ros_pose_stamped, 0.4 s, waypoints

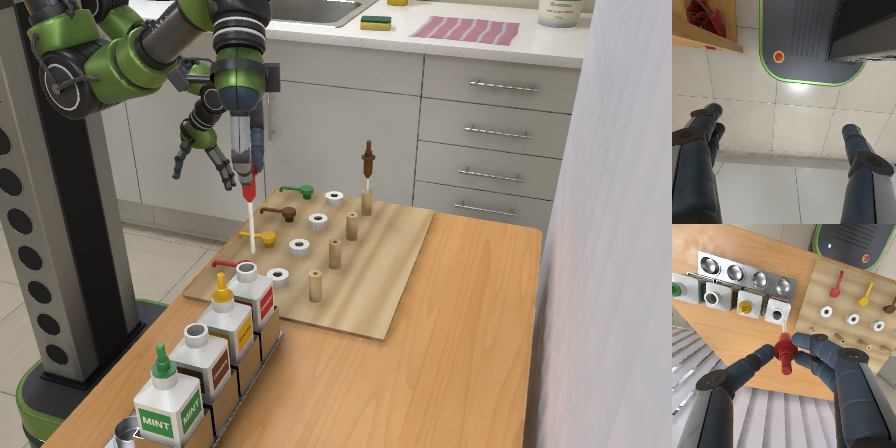R 539 -360 1050, -1 2 -100, -34 94 3, 19, tips 0 -18 144, 12 17 146, -12 18 146. L 122 222 696, 0 0 -100, -100 0 0, 126, tips 0 75 145, 12 -74 147, -12 -74 147. Base. Camera 871 -1015 1394, -27 82 -50, 95 31 1
right_pose: {position: {x: 0.5388, y: -0.3600, z: 1.0500}, orientation: {x: 0.175, y: -0.984, z: -0.013, w: 0.003}}
right_gripper: {position: 0.0186}
right_thumb: {thumb_x: 0.0000, thumb_y: -0.0183, thumb_z: 0.1441}
right_index: {index_x: 0.0115, index_y: 0.0168, index_z: 0.1459}
right_middle: {middle_x: -0.0115, middle_y: 0.0180, middle_z: 0.1457}
left_pose: {position: {x: 0.1219, y: 0.2216, z: 0.6964}, orientation: {x: 0.707, y: -0.707, z: -0.001, w: 0.001}}
left_gripper: {position: 0.1261}
left_thumb: {thumb_x: 0.0000, thumb_y: 0.0752, thumb_z: 0.1454}
left_index: {index_x: 0.0115, index_y: -0.0741, index_z: 0.1465}
left_middle: {middle_x: -0.0115, middle_y: -0.0741, middle_z: 0.1465}
base: {forward: 0.0000, left: 0.0000, turn_left: 0.000}

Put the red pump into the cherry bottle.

right_pose: {position: {x: 0.5365, y: -0.3756, z: 1.0491}, orientation: {x: 0.175, y: -0.984, z: -0.010, w: 0.003}}
right_gripper: {position: 0.0039}
right_thumb: {thumb_x: 0.0000, thumb_y: -0.0107, thumb_z: 0.1415}
right_index: {index_x: 0.0115, index_y: 0.0113, index_z: 0.1437}
right_middle: {middle_x: -0.0115, middle_y: 0.0118, middle_z: 0.1437}
left_pose: {position: {x: 0.1219, y: 0.2217, z: 0.6963}, orientation: {x: 0.707, y: -0.707, z: -0.001, w: 0.000}}
base: {forward: 0.0001, left: 0.0000, turn_left: 0.000}
